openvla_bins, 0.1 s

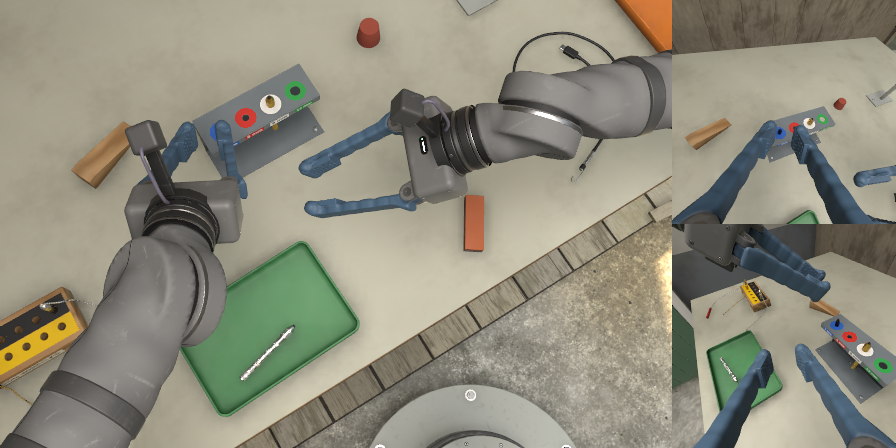R -19 -41 767, -85 24 47, -14 -96 24, 30. L -142 -92 751, -2 -59 81, 100 -5 -1, 21. Camera 897, 0 -28 -96

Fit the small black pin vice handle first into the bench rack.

done
